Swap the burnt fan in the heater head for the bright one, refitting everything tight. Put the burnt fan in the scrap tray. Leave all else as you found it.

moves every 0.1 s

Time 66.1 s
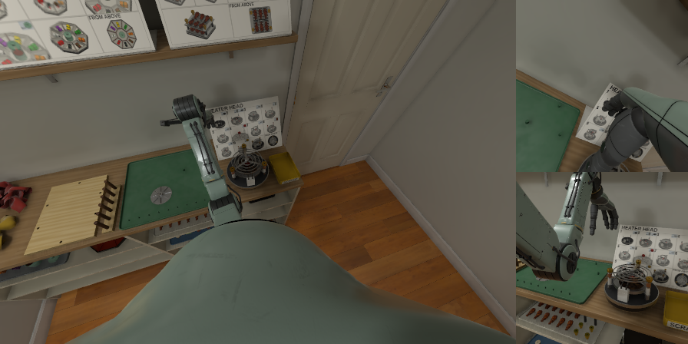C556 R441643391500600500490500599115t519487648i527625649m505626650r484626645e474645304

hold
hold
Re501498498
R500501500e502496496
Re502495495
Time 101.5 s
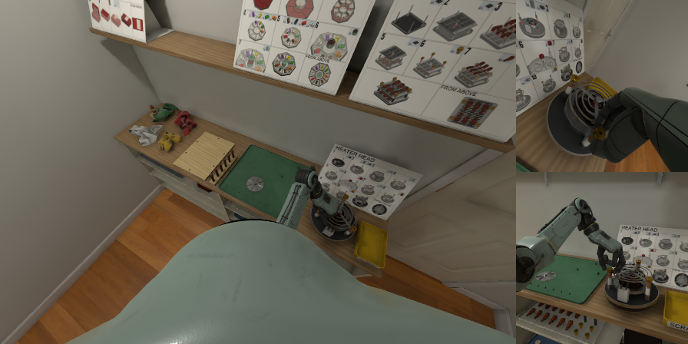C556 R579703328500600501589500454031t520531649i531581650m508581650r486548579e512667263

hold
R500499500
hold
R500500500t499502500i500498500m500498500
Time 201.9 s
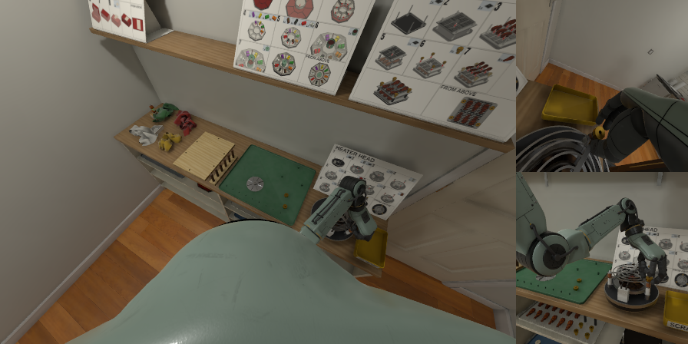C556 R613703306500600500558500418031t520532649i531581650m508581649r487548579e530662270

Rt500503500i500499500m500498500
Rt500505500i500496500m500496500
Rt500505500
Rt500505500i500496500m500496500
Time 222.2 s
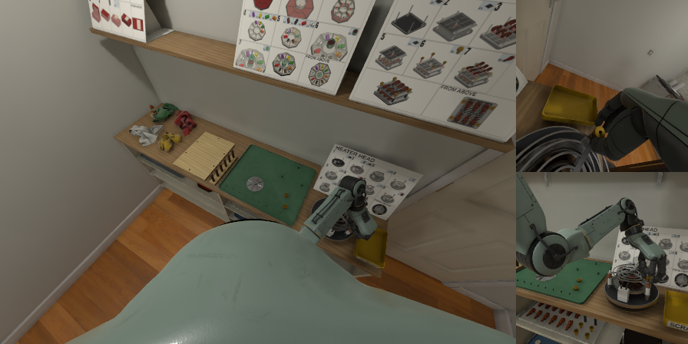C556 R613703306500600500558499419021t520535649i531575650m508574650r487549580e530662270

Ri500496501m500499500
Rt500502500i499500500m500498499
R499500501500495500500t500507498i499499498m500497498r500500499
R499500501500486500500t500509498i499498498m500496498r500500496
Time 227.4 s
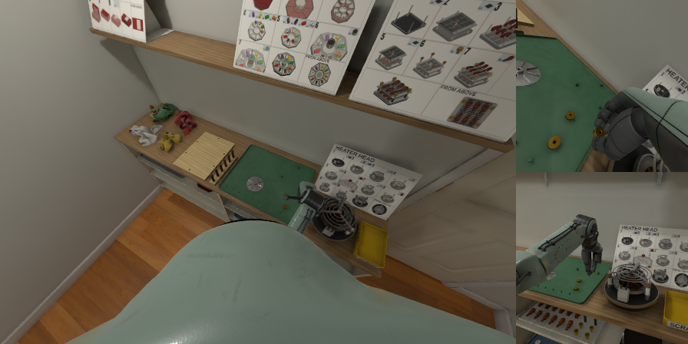C556 R558718350499600499531501595016t520538648i531574650m508572650r487551568e506669250

R489541508501505499500
R494531504
R499522501
R501515500501500500500
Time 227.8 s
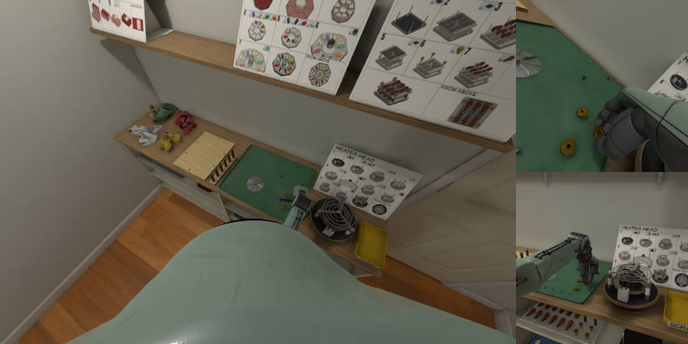C556 R555732352500600499536501593016t520538648i531574650m508572650r487551568e505669249

R500511500
R500506500t499509497m500495498
Rt499507498i499496499m500496498
hold
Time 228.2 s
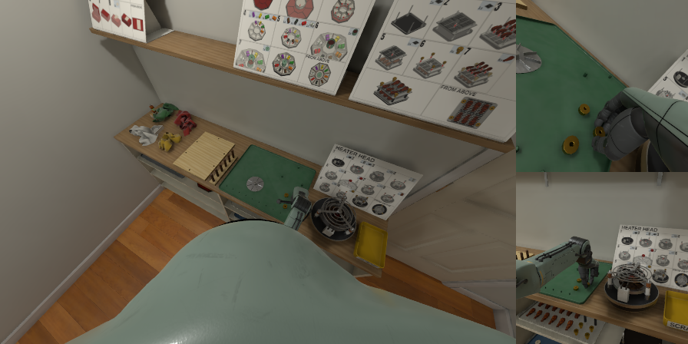C556 R555735353500600500536500593016t520538648i531574650m508572650r487551568e505669249

hold
hold
Rt499505499i499497499m500497499
Rt500502500i500499500m500499500
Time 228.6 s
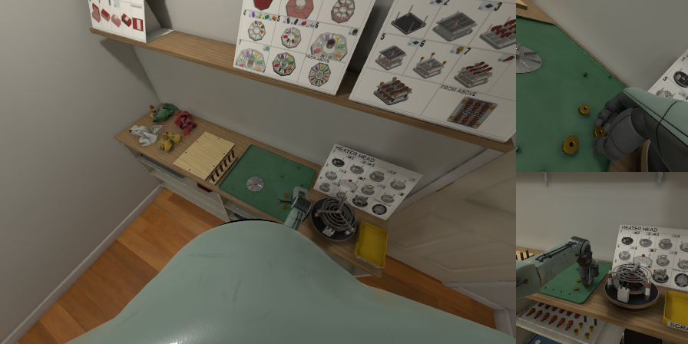C556 R555735353500600500536500593017t520537648i531574650m508572649r487551568e505669249

Rt500499500i500501500m500501500
hold
Ri500501500m500501500
R500499500t500499500i500501500m500501500
R500491500i500502500m500502500
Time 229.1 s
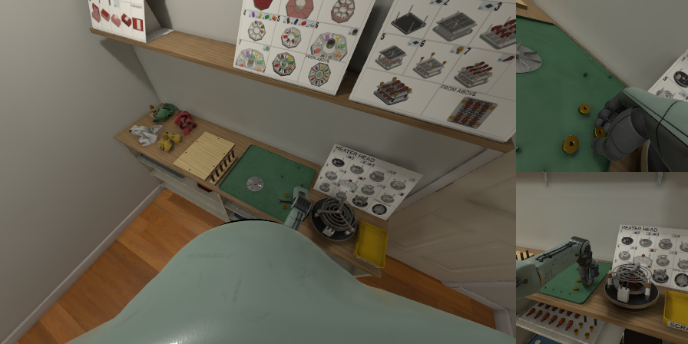C556 R555735353500600500536500593020t519536648i531576650m508574650r487551568e505669249

R500482500t500499500
R503470498m500502500r500499501
R508460495500501500500m500502500r500498506
R515454492500502500500m500502500r500497508
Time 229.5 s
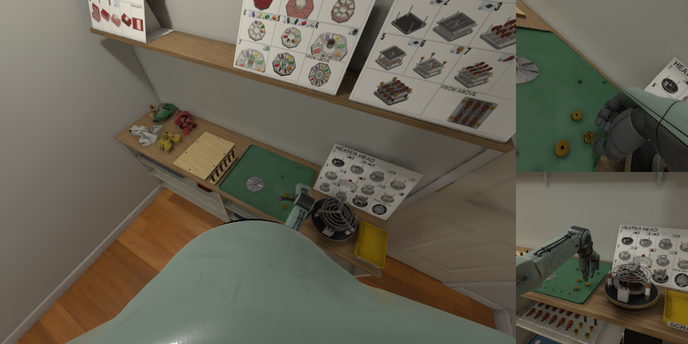C556 R557722352500600501536499593023t519535648i531577650m508576650r487550570e505669248

R522452489499503500500r500498508
R527451486499504500500r500499506
R530454484499504500500
R537466480499505500500
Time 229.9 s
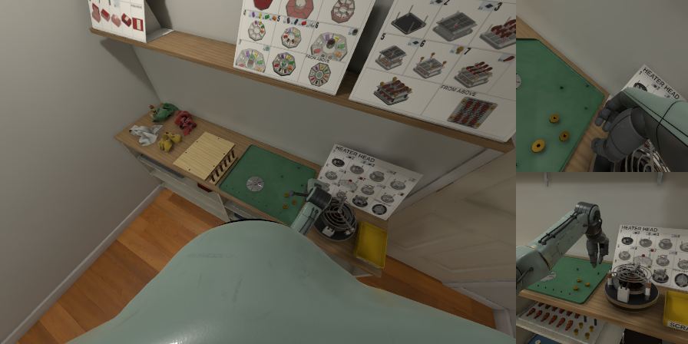C556 R567701346501600501541499591024t519535648i531577650m508577650r487548579e508669251

R545478476499506501500
R550490473500506501500
R550500473500507500500r500500501
R546504475499507499500
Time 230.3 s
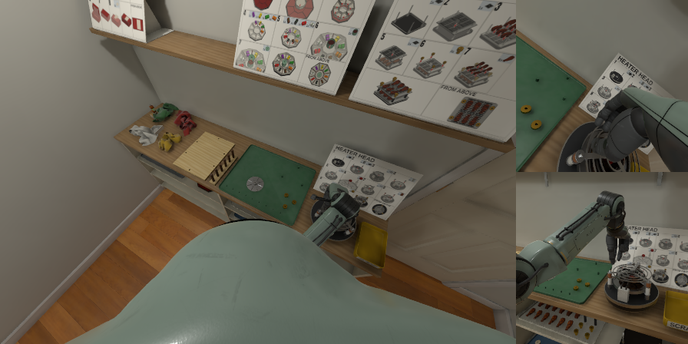C556 R588696335499600501550499587024t519535648i531577650m508577650r487548579e515668254

R541503478499506499500
R530502483499504499500
R519501489
R509500495500501499500
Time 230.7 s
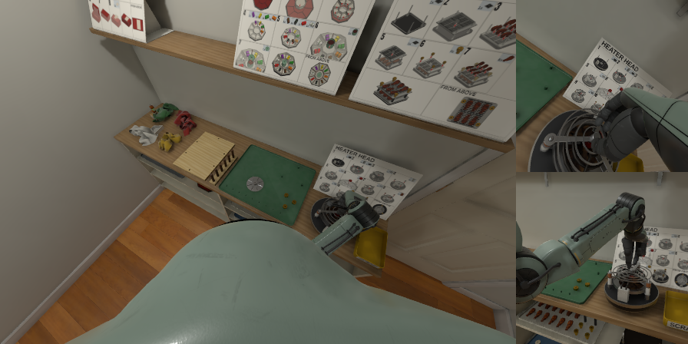C556 R601697327500600500555500584024t519535648i531577650m508577650r487548580e520667255

R503500499
hold
hold
hold
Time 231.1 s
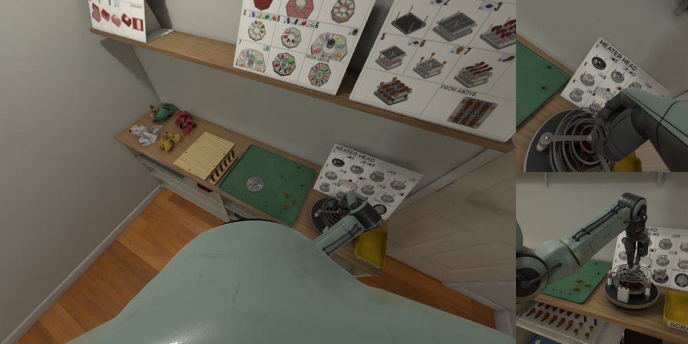C556 R602697327500600501555499583024t519535648i531577650m508577650r487548580e521667255

R500505500
R499509500
R499510500
R500509500
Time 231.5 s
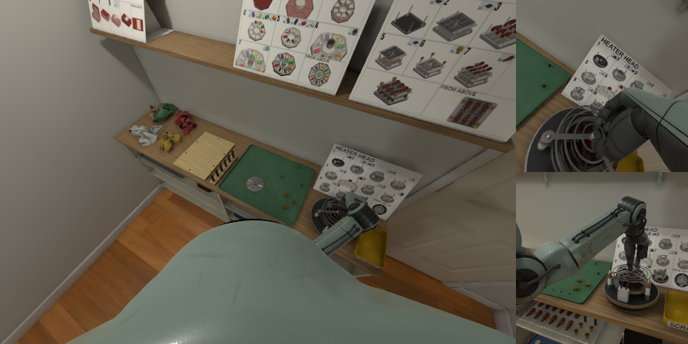C556 R602700327500600500555500583024t519535648i531577650m508577650r487548580e520667255

R500509500
R500508500
R500505500
hold
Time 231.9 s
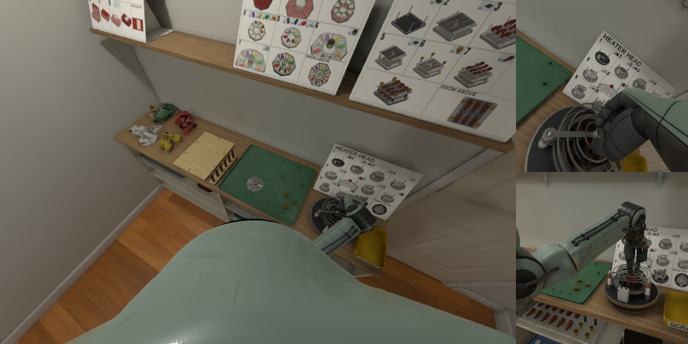C556 R602704327500600500555500583024t519535648i531577650m508577650r487548580e519667254

hold
hold
Rt500503500i500496500m501497500
Rt500504500i500494500m501495500
Rt500504500i500494500
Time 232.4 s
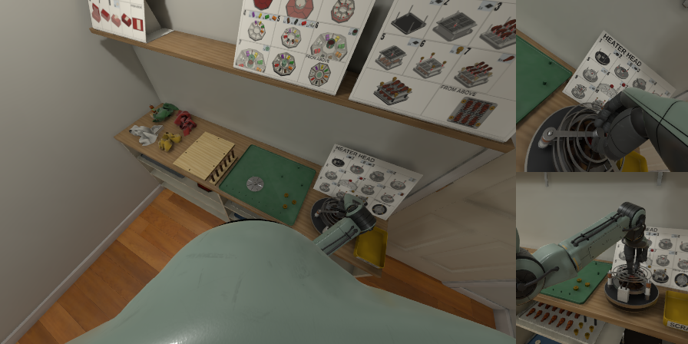C556 R602704327500600500555499583017t519538648i531573650m509574650r487548580e519667254

Rt500504500i500494500m500495500
Rt500499500i500496500m499500500
Rt501506498i499497498m499497498r500501499
Rt501513496i498494497m499494497r500500496
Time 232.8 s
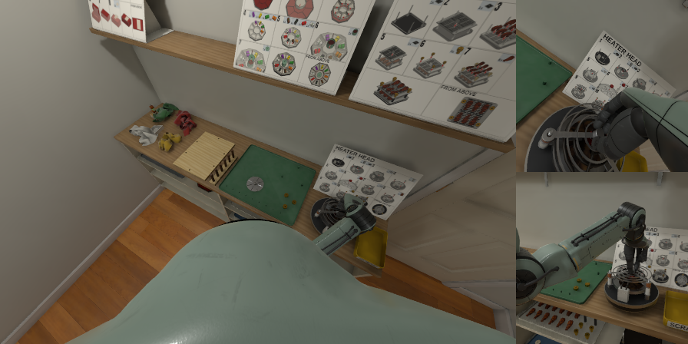C556 R602704327500600500555500583014t520538648i531570650m508572649r487548579e519667254

hold
Rr500500496
Rr500500497
Rr500500497
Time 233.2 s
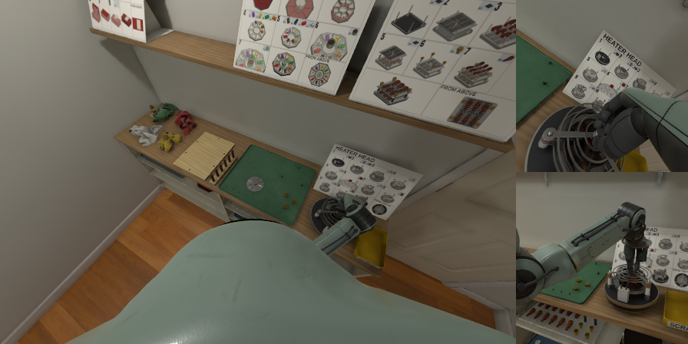C556 R602704327500600500555500583013t519540648i530570650m507572649r487548574e519667254

Rr500500497
hold
R500497500r500501497
R500493500
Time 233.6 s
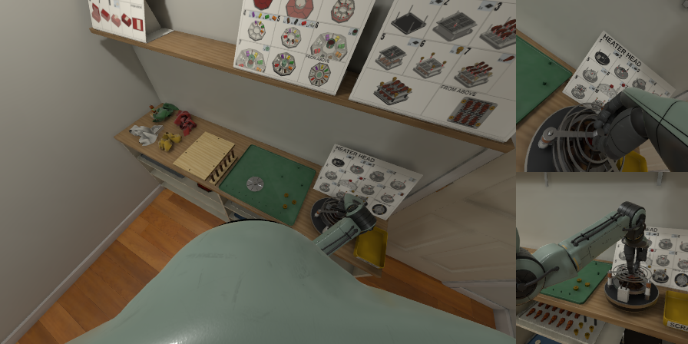C556 R602703327500600501555499583013t519540648i530570650m507572649r487549571e519667254

R500490500r500501497
R500488500
R500488500t501512497i499494498r500501498
R500488500t501514496i499493498m500494498r500502499
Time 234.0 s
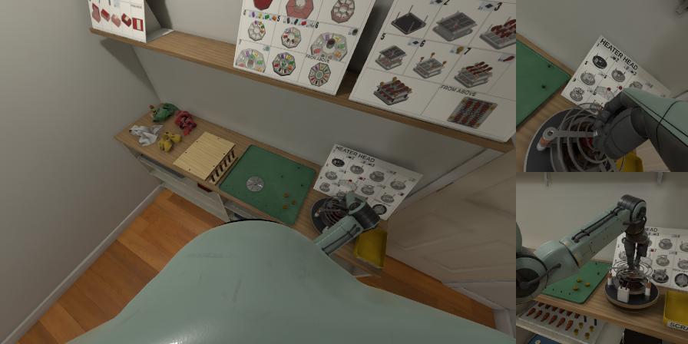C556 R602698327500600501555499583012t519540648i531570650m507572649r487550568e520667255

R500490500t501516495i499492497m500493497
Ri499491497m500492497
Rt502517495m500491496
hold
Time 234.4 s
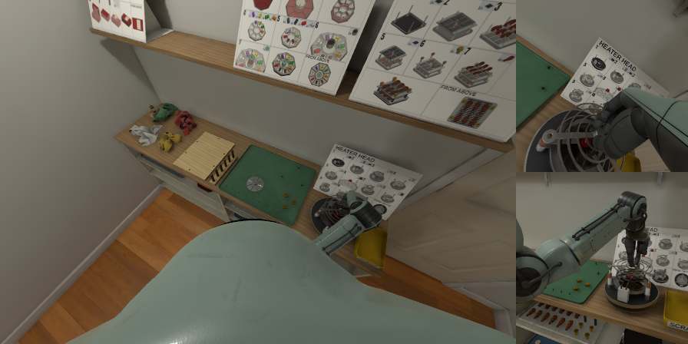C556 R602696327500600500555500583011t519541648i531570649m508572649r487551568e521667255

R500499500
hold
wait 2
R493499507
R486499515
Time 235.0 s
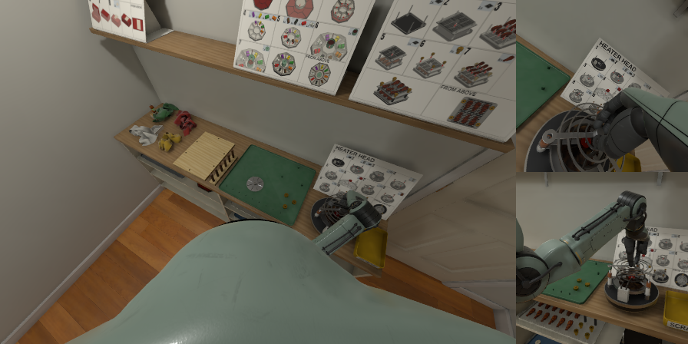C556 R601696328500600501555499583011t519541648i531570649m508572649r487551568e520667255

R476499524500499500500
R468498532500498500500
R463498538500497500500
R461498541500497500500
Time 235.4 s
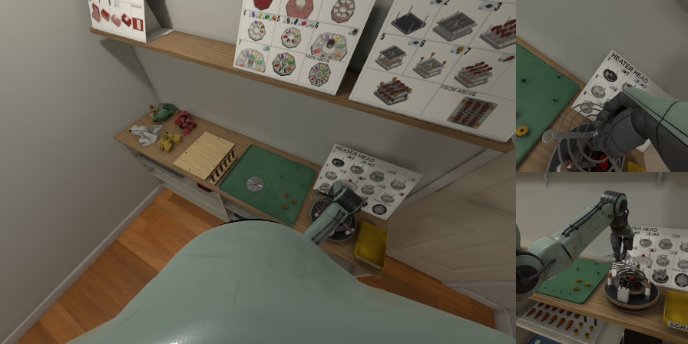C556 R588696341500600500553500585011t519541648i531570649m508572649r487551568e517667258

R459497542
R459497542501498500500
R459499542501497501500
R460501542500497501500
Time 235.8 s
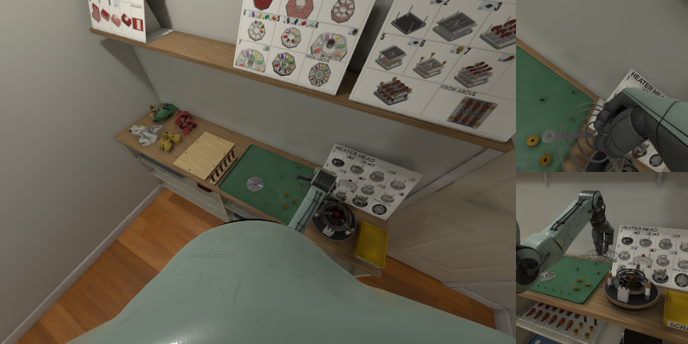C556 R570695360500600500550500587011t519541648i531570649m508572649r487551568e515667263

R461504542
R460509542501498500500
R461515540501497500500
R462519539501497500500
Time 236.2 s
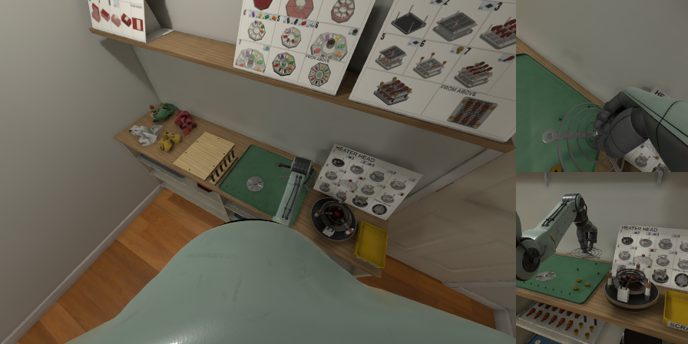C556 R553699378500600499547500588011t519541648i531570649m508572649r487551568e513665272

R463521539501498501500
R463522539501498501500
R463523539501497500500
R463523539
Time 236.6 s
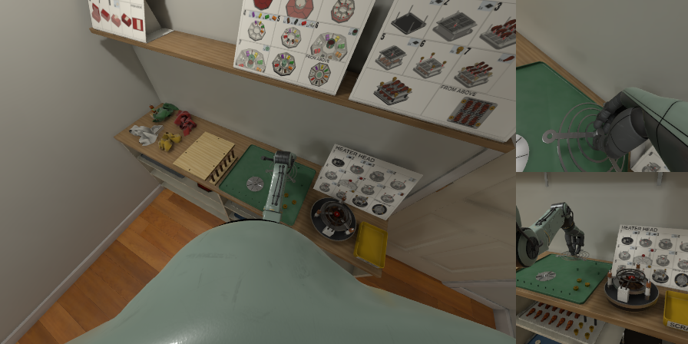C556 R536709395500600499544501590011t519541648i531569649m508572649r487551568e510661283

R463522539502498500500
R464521537502498500500
R467520534501498500500
R470519532501498500500
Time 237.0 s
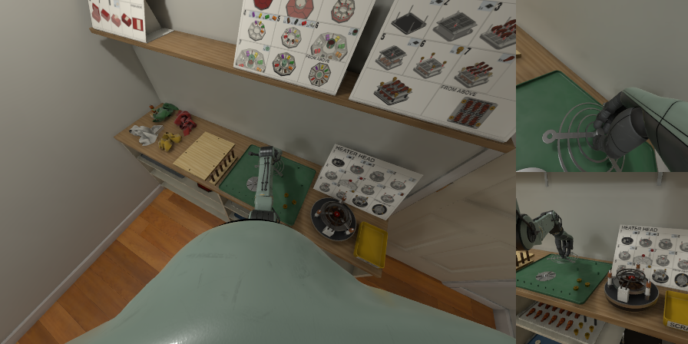C556 R520719411501600500541500591011t519541648i532569649m508572649r487551568e505654296

R476520526501498501500
R483523518
R490523511
R496518505
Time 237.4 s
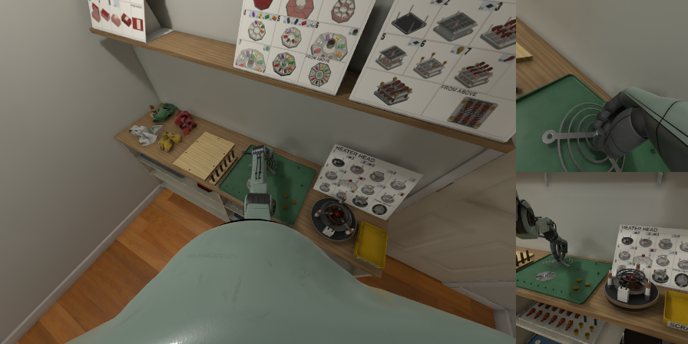C556 R512729420500600500540500592011t519541648i532569649m508572649r487551568e503646308

R501513502
R502511500501500500500
R501508499
R501505499
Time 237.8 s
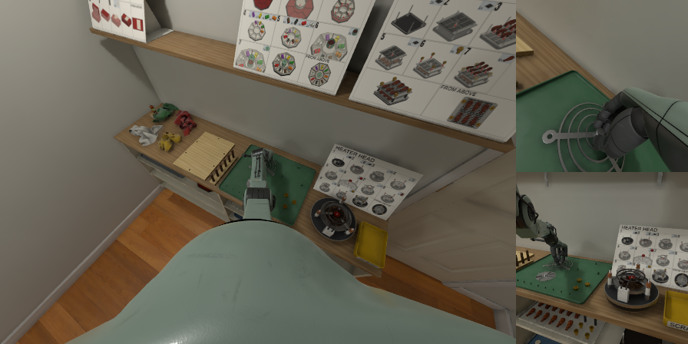C556 R511734420500600500539500592011t519541648i532569649m508572649r487551568e502644311

hold
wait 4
R501500500
hold
hold
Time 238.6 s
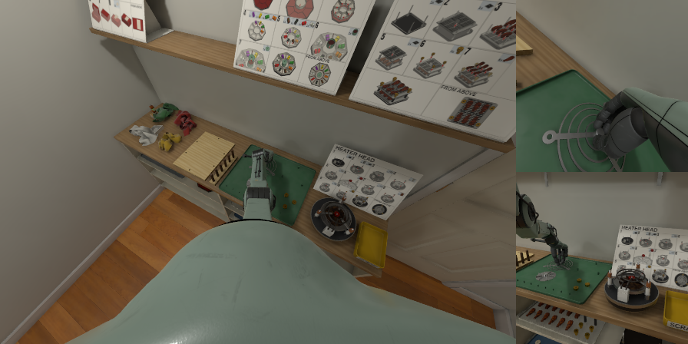C556 R512734421500600501540499592012t519540648i531570650m508572650r487551568e503643311

hold
Rt502510497i498495499m500494498
Rt500502500i500499500m500499500
Rt500499500i500501500m500501500
hold
Rt500500499i500501500m500501500
R500499500t500499500i500501500m500501500
R500492500t500496500i500504500m500504500
R500483499t500494500i499508499m500506499r500498505
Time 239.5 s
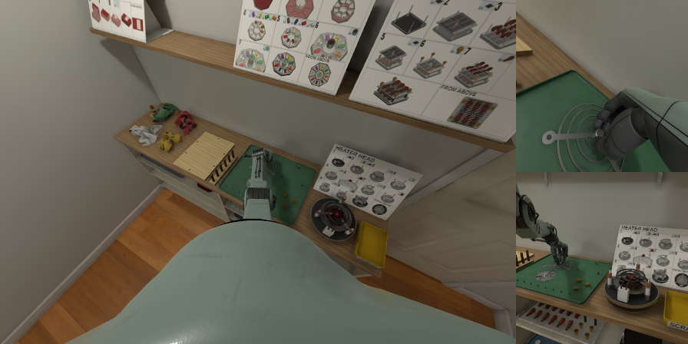C556 R512733421500600501540499592017t519537648i532572650m508575650r487551568e503644310

R504476494t500496500i499506500m500504500r500499506
R508473489500499500500r500499506
R513475482499498500500r500499506
R519481474499497500500r500499505
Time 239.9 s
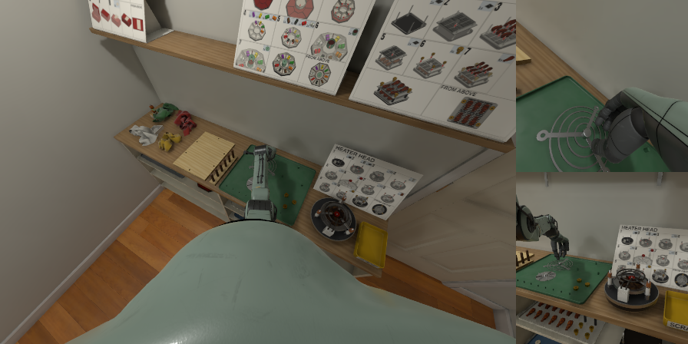C556 R515722416500600501538499592027t519533648i531578650m508579650r487550575e504652301

R524487468499496500500r500499504
R527488462500496500500
R531486458500496500500
R533485455499495500500r500500501
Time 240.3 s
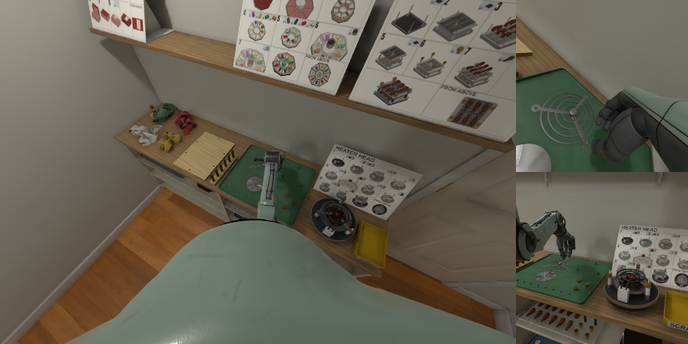C556 R527715400500600501533499594026t519533648i531578650m508579650r487549579e508661284

R533485455499495500500
R532485456499495500500
R533485456498495500500
R533485456498495500500
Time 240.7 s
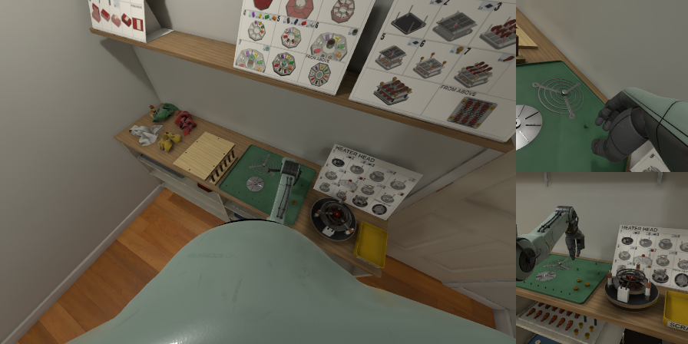C556 R541708381500600501525499597026t519533648i531578650m508579650r487549580e510666269

R533486456499496500500
R533485456499496500500
R533485456499495500500
R533485456499495500500
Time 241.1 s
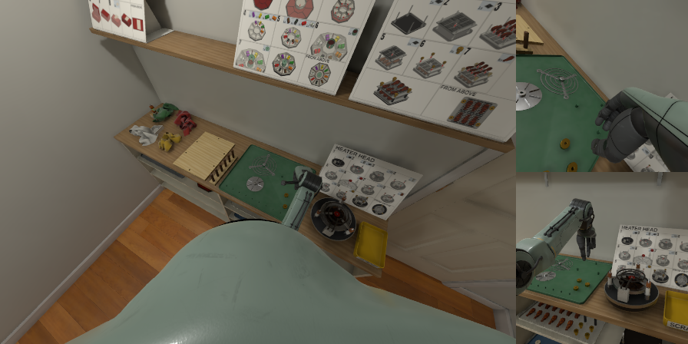C556 R555701362500600501518499598026t519533648i531578650m508579650r487549580e511668260

R533486456499496500500
R533489455498495500500
R534493455498495500500
R532499458499496500500
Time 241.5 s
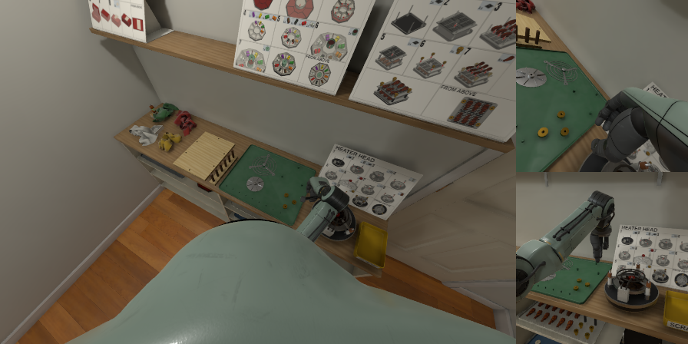C556 R569696342500600501511499599026t519533648i531578650m508579650r487549580e513668254

R528503463499496500500
R521505472
R514504482499498500500
R507503491
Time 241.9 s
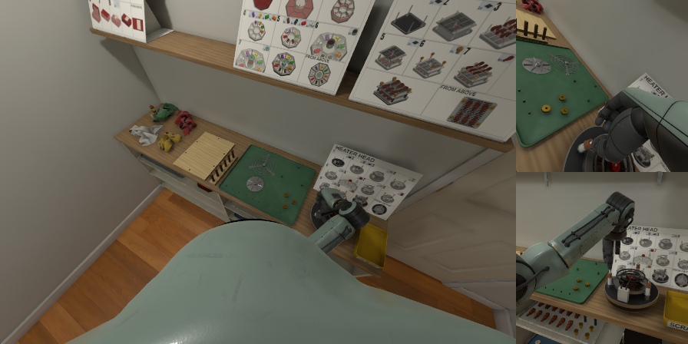C556 R578697330500600501506499600026t519533648i531578650m508579650r487549580e515668252

R503501497499500500500
hold
hold
hold
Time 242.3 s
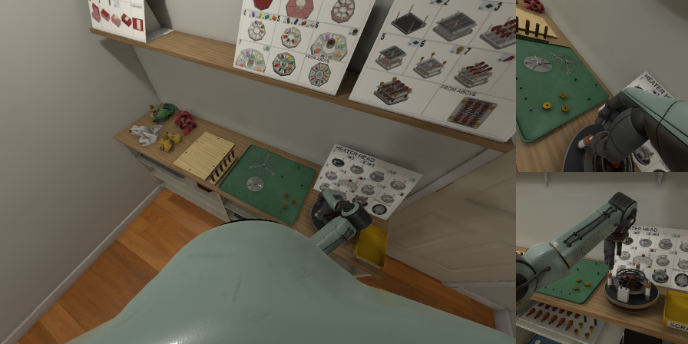C556 R579698329500600500506500600026t519533648i531578650m508579650r487549580e515668252

R500508500
R499516500
R499520500
R500520500
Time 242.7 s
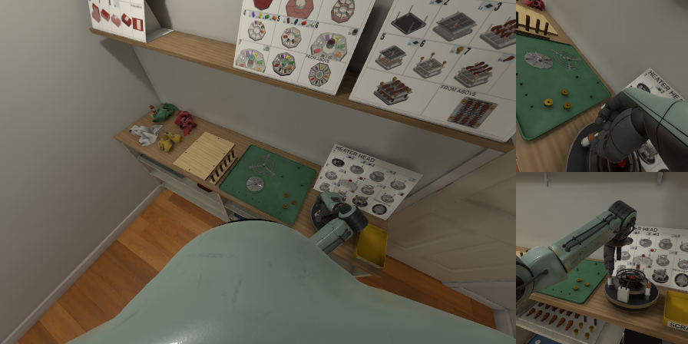C556 R579705329500600500506500600026t519533648i531578650m508579650r487549580e514668251

R500517499
R500511499
R500506500
hold
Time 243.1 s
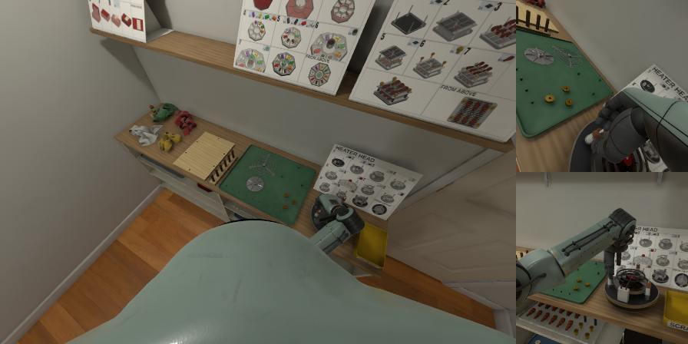C556 R579709329500600500506500600026t519533648i531578650m508579650r487549580e513669251

hold
hold
Rt501502500i500497500m500497500
Rt501504500i500495500m500495500
Rm500495500
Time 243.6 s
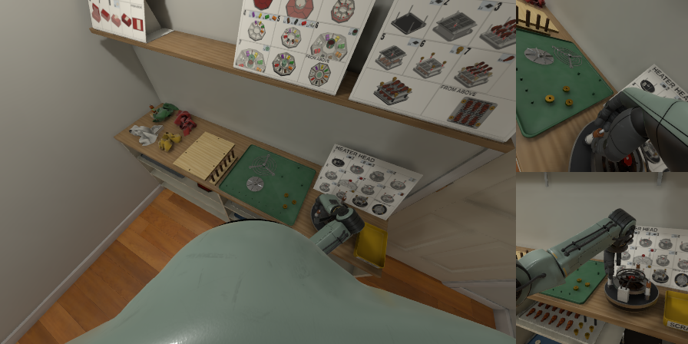C556 R579709329500600500506500600020t520536648i531575650m508576650r487549580e513669251

Rt500503500i500495500m500495500
Rt500503500i500495500m500495500
Ri500495500m500495500
Rt500503501i500495500m500495500
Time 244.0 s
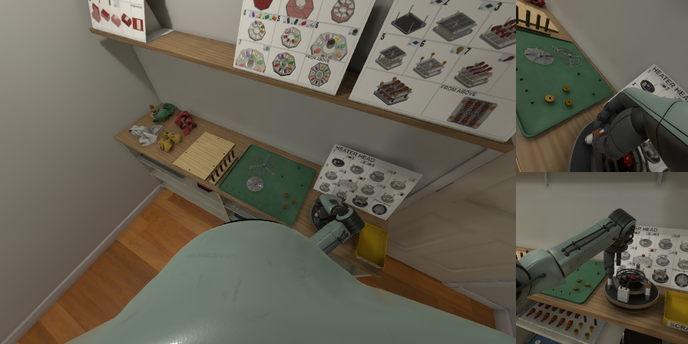C556 R579709329500600500506500600011t520539648i531569650m508569650r487549580e513669251

Rt500503501i500495500m500495500
Rt500504500i500494500m500495500
Rt500503499i500498499m500499499
Rt500508497i499497498m500498498r500500499
